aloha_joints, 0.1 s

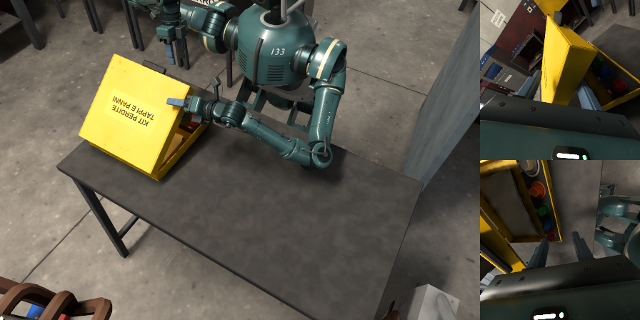R joints 138 82 -89 139 -53 100 -29, 253 -258 207, 20 18 -96, -98 -3 -21, 46. L joints 65 18 -51 103 92 -54 -75, 432 -120 202, 2 -95 -30, -57 24 -78, 68. Torso joints 250. Base. Camera 1063 474 1046, -52 -30 -80, -51 86 0
[1.126, 0.322, -0.888, 1.804, 1.604, -0.939, -1.303, 0.62, 2.401, 1.438, -1.551, 2.421, -0.927, 1.753, -0.500, 0.42, 0.250, 0.000, 0.000, 0.000]

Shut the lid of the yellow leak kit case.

[1.122, 0.339, -0.943, 1.866, 1.552, -0.961, -1.380, 0.62, 2.399, 1.440, -1.553, 2.424, -0.930, 1.751, -0.500, 0.42, 0.251, 0.000, 0.000, 0.000]
